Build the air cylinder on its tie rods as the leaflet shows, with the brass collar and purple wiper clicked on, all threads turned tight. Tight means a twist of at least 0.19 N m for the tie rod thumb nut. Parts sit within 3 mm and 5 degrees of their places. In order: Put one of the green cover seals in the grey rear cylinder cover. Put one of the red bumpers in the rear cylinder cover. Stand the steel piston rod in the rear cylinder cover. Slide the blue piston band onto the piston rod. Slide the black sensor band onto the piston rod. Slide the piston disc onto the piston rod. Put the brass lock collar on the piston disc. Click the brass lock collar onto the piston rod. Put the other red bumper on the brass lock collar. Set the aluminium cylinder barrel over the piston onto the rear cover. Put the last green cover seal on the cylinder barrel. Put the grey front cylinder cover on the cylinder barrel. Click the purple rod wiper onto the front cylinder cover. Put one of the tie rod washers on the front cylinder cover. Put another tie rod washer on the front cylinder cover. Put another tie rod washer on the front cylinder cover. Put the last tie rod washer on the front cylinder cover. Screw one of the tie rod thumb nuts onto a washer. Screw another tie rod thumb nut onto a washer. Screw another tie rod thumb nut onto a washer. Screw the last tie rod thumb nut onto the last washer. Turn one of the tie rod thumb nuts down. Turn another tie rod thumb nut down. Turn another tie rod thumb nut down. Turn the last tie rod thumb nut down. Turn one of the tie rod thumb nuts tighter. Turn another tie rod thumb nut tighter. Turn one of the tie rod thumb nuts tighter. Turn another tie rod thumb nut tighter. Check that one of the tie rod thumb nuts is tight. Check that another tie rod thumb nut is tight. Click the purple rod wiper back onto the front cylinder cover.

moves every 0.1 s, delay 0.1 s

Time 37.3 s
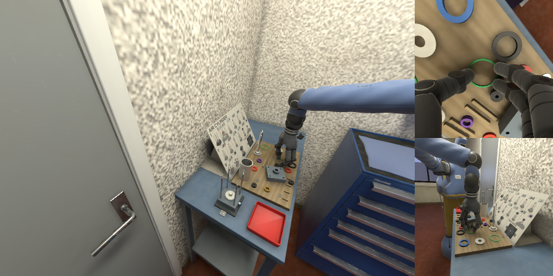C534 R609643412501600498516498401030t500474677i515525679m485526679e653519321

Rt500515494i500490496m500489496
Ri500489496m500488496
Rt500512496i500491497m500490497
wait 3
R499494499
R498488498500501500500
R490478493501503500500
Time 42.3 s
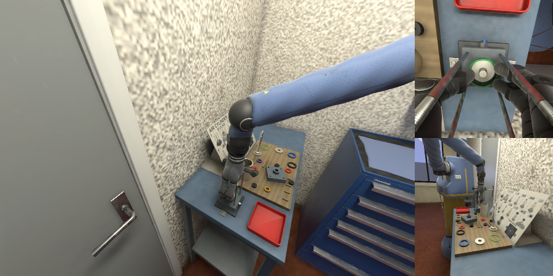C534 R529635352499600498446498416030t500474676i515525678m485526678e624500335

R499505500t500524490i500482493m500481493
Rt500505497i500497498m500496498
Rt500492500i500508500m500507500
Rt500489501i500509500m500508500
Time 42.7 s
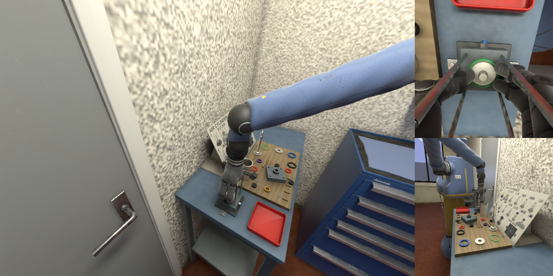C534 R529636353500600498446498416030t500474676i515526678m485527678e623501336

Rt500487501i500510500m500509500
Rt500493501i500504501m500504500
Rt500499500i500501500
hold
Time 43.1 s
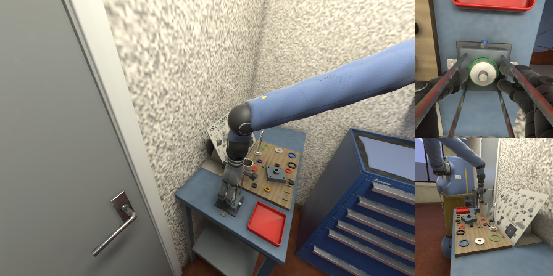C534 R529637353499600498446498416050t500463677i515535678m485535678e624501336

Rt500502500
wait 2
R499487499
R499473499
R499459499e506475483
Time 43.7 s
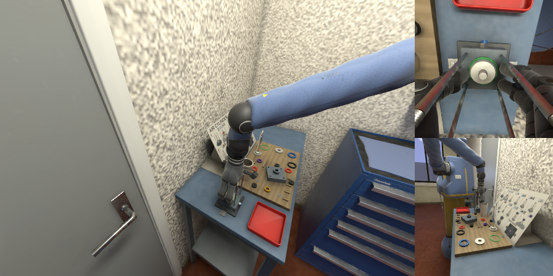C534 R529634353499600498446498416048t500464677i515534678m485535678e624500335

R499452499e506470479
R499448499e506469477
R499448499
R498447500
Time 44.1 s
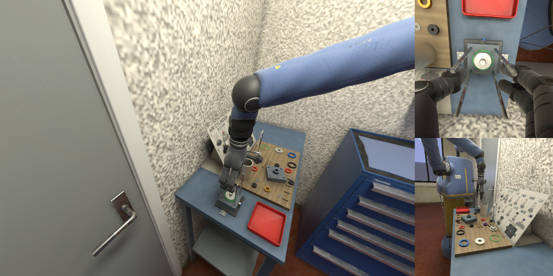C534 R529611353499600499446498416048t500464677i515534678m485535678e627484324

R500451503500499499500
R512465516500494499500e507483482
R524481530499488499500t500504500i500496500m500496500e511493487
R532493538499485500500t500505500m500495500e512500491
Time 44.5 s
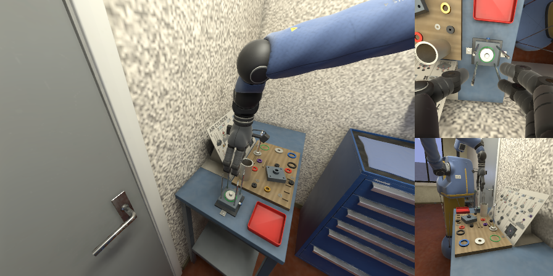C534 R533596358499600499451499413048t500464677i515534678m485535678e629477318

R532498540500485500500t500505500i500496500m500495500
R532502539501485499500t500505500i500496500m500495500
R531505538501485499500t500501500i500500501m500500501
R530510537501485499500t500507498i500495499m500495499e503507504
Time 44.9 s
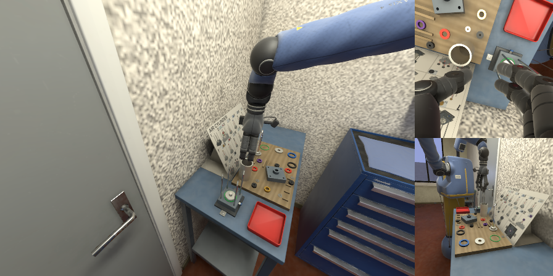C534 R548597376499600498474497403036t500471677i515529678m485529678e633479315

R530515537501486499500t500501500i500497500m500498500e501508506
R528522535501486499500t500505499i500496499m500495499e500512509
R526528532501485499500t500498501i500500501m500500501
R523534528501485499500
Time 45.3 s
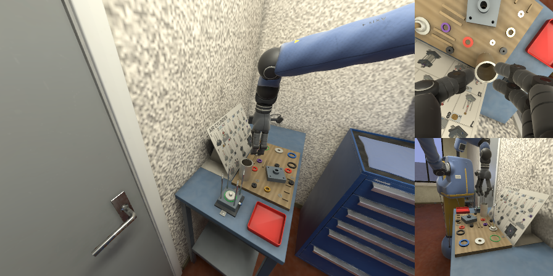C534 R560604390499600497493497400029t500474676i515526678m485526678e633481317

R519539523501485499500m500501500
R513544516502485499500
R508546510502486500500e500524515
R504541505501488500500
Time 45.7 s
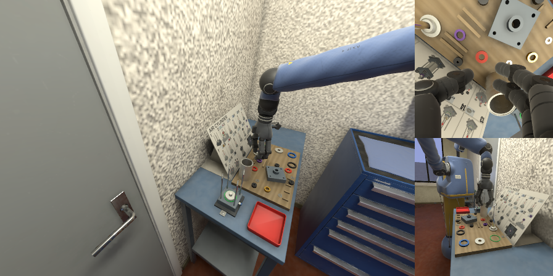C534 R568624399500600497517497401032t500472677i515527679m485526678e633492324

R502531502501491500500e504524511
R499517499501495500500e507520507
hold
hold
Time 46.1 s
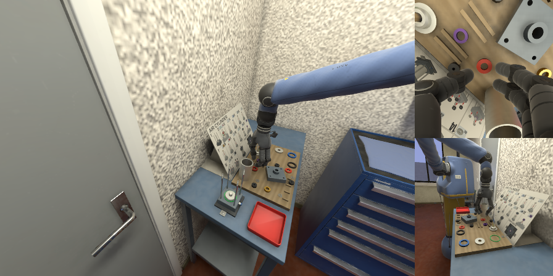C534 R568633399500600498526498403032t500472677i515527679m485526678e634498327

R499499499
R499500499
R499507499
R499514499
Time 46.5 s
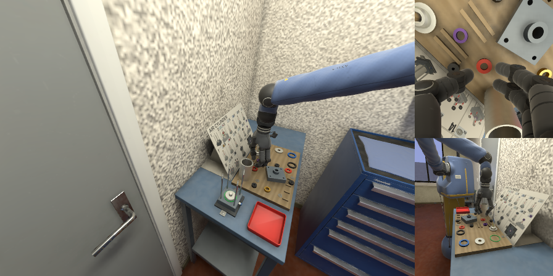C534 R568634399500600498525498403032t500472677i515527679m485526678e634499328

R499519499501500499500
R498519499
R498515499
R499508499
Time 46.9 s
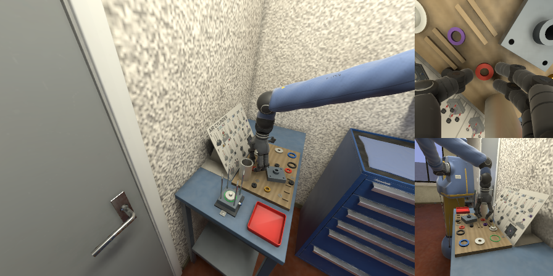C534 R568641399501600498525498403032t500472677i515527679m485526678e634503330

R499503499
hold
hold
Rt500504500i500495500m500496500
Rt500505500i500494500m500495500
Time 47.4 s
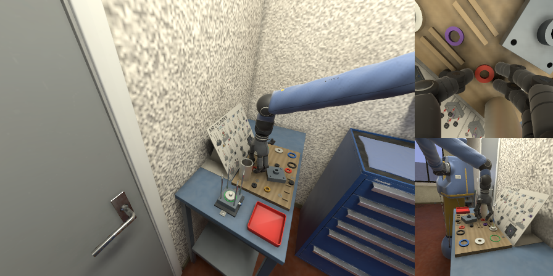C534 R568643399501600499525499403031t500473677i515526679m485526678e634505330

Rt500505500i500494499
Rt500505500i500494499m500495500
Rt500505500i500494500m500495500
Rt500505500m500495500
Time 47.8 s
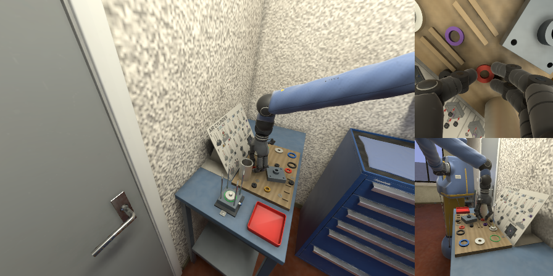C534 R568643399501600499525499403019t500479677i515519678m485520678e634505330

Rt500505500i500495500m500495500
Rt500505500i500495500m500495500
Rt500505500i500495500m500500499
Rt500505500i500500499
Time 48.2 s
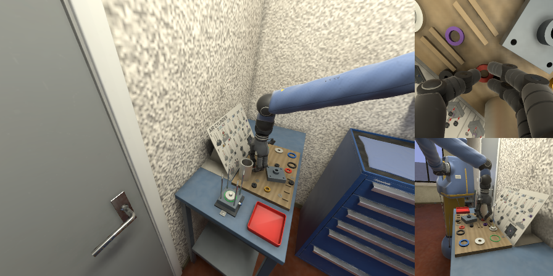C534 R568643399501600499525499403009t500485677i515514679m485517679e634505330

Rt500501500i500498499m500499500
Rt500506497i500493497m500493498
Rt500512494i500488495m500488496
Rt500517492i500484494m500484494
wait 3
Rm500485494
hold
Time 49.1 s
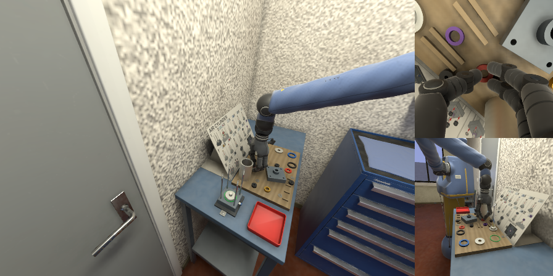C534 R568643399501600499525499403007t500486677i515514679m485517678e634505330

hold
R499495499
R499487499
R499471500e499485493
R498456499e498476489
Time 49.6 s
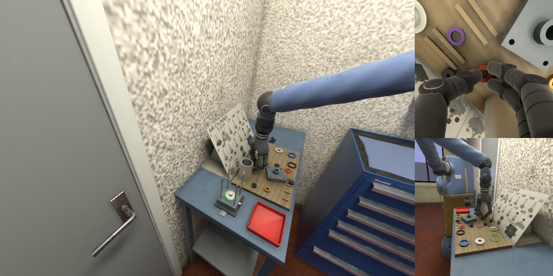C534 R568639399501600499525499403007t500486677i515514679m485517678e634503329

R495447496500503500500e499473486
R491447490499507500500e499475486
R482454481499512500500e500480487
R474462471499517500500e500484489
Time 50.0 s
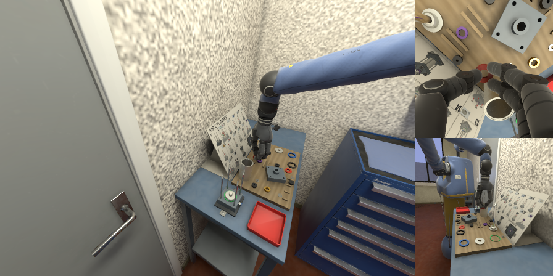C534 R566618397500600499519499402007t500486677i515514679m485517678e634492323

R469468464499519500500e500487491
R468471462500519500500e499488493
R467474461499519500500e498489494
R466476460499519500500e496490495
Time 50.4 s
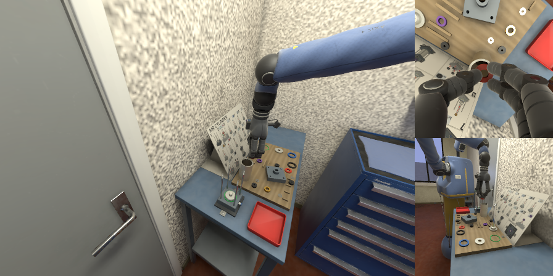C534 R552604380500600499488499401007t500486677i515514679m485517678e634483318

R465478459499519500500e495491497
R465480459499519500500e494492499
R464483459499519501500e492493500
R465487460499518501500e491494502
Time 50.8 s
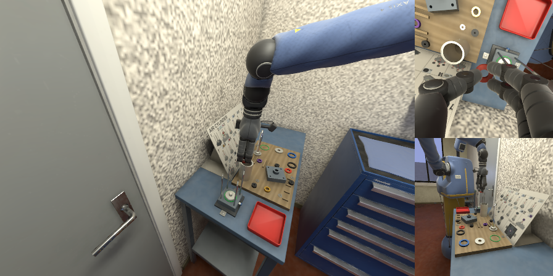C534 R540596366500600500464500407007t500486677i515514679m485517678e632479316

R472496467499515501500e492499505
R480504477499511501500
R489506488498506501500
hold
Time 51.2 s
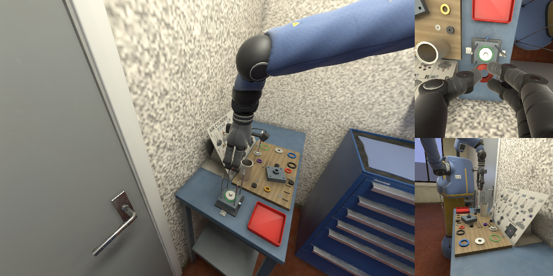C534 R530595354499600500447499415007t500486677i515514679m485517678e629477318

R499499498499501500500
R499499498
R498499499
hold
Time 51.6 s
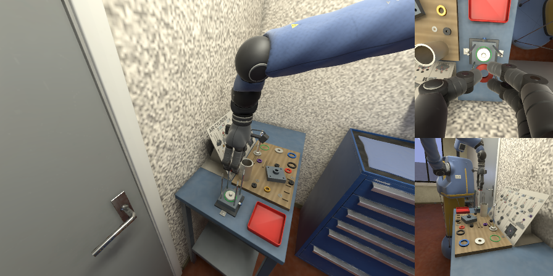C534 R529596353499600499446498416007t500486677i515514679m485517678e628478319

hold
R498508499500499500500t500525487i500478490m500478491
R498518498t500532481i500473486m500473487
R498529498i500472486
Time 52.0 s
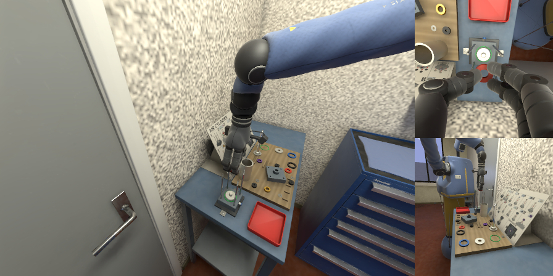C534 R529599353499600498446498416007t500486677i515514679m485517678e628480321

R499536499m500472487e500521515
R499539500
R499539499501500500500
R499539499
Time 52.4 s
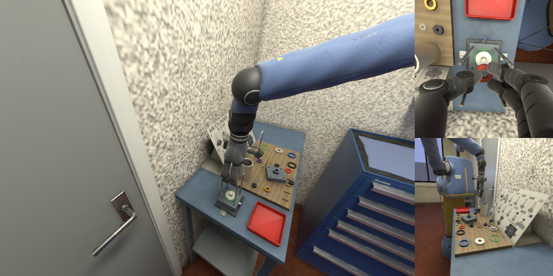C534 R529614353499600498446498416007t500486677i515514679m485517679e627487326

R498538499e499525515
R498533499e498521513
R499526499e500519510
R500519499e502516507
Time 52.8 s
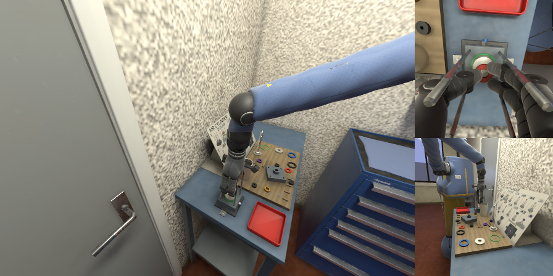C534 R529630353499600498446498416007t500486677i515514679m485517679e625499333

R499513499i500473486m500473487e502512505
R499506499t500522487i500481490m500481491e502506502
Rt500503496i500498497m500497497
R499500499t500489500i500510499m500508499
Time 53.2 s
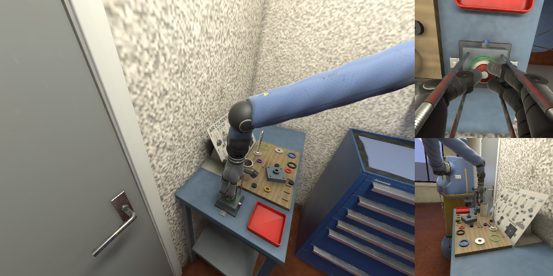C534 R529634353500600499446499416008t500485676i515514678m485516678e625501335

Rt500487501i500512500m500510500
Rt500487502i500512501m500510501
Rt500495501i500505501m500504501
Rt500499500
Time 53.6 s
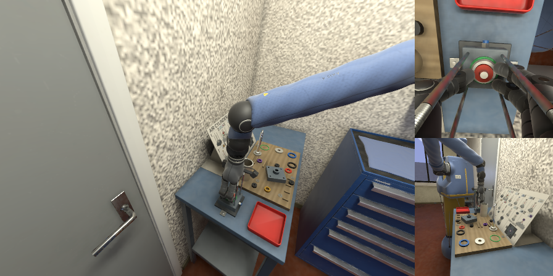C534 R529634353500600499446499416030t500473677i515525678m485526678e625501335

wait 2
R499485499
R499469499
R499455499
R499447499e506469478
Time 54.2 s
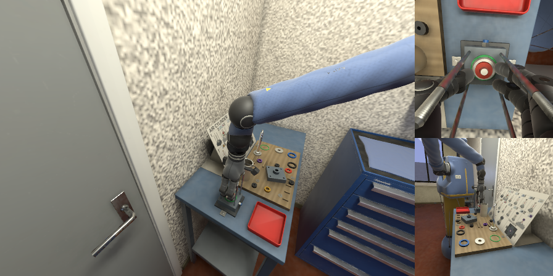C534 R529626353499600499446499416031t500473677i515526678m485526678e627495330

R498443499e504466476
R499445501e504469476
R504454510e506478480
R512466521t500499500i500501500m500501500e508486485
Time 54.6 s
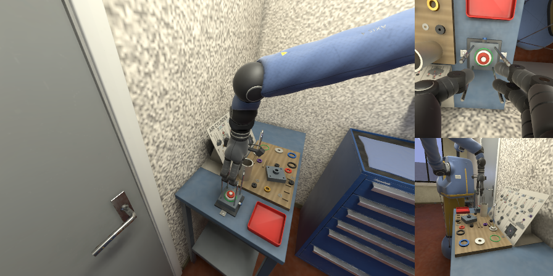C534 R530603354499600500446499416031t500473677i515526678m485526678e629481321

R520481534e508496491
R526492543e508503496
R529497546e506506500
R529497547501500499500e504505502
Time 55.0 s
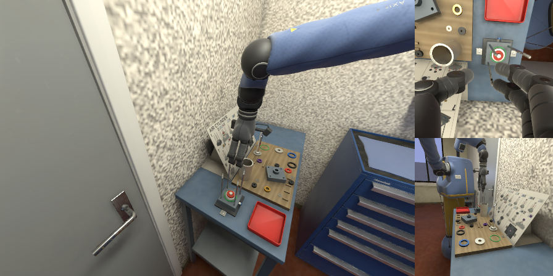C534 R537596367499600498447498416032t500472677i515527678m485527678e631480318

R528498546e501506504
R528499546e499506505
R529499547502501499500e497506506
R529498547e495506508
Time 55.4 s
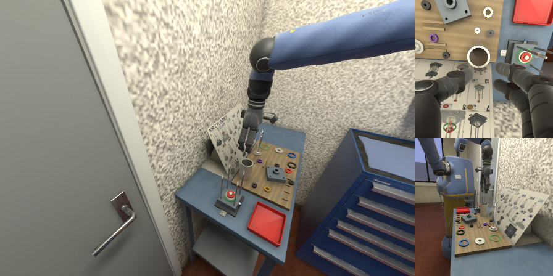C534 R552596389499600498446498416033t500472677i515527678m485527678e631483320

R529499547e493506510
R529499547e490506512
R529500547
R528500547
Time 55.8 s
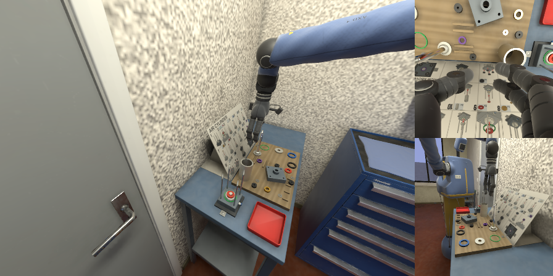C534 R563596407499600499446498416033t500472677i515527678m485527678e629484322

R528500546502500498500
R527500544
R522501536e482509516
R515502526e485508513
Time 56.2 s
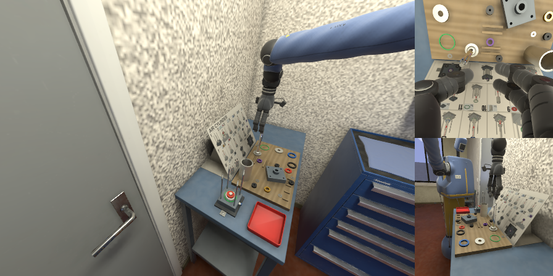C534 R577597428499600499446499416033t500472677i515527678m485527678e621489330

R508501514e491506508
hold
hold
hold
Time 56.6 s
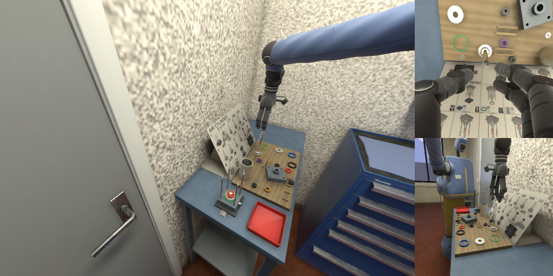C534 R580597434500600500446500416033t500472677i515527678m485527678e619489331

hold
hold
R497499499
hold
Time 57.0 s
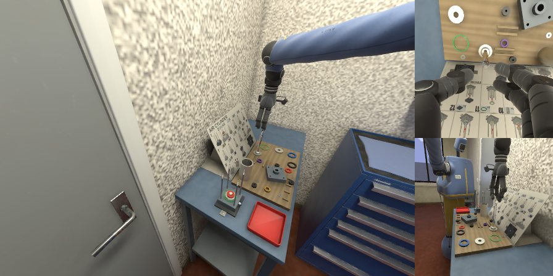C534 R580597434500600500446500416033t500472677i515527678m485527678e619489331

hold
hold
R499508499
R499517499
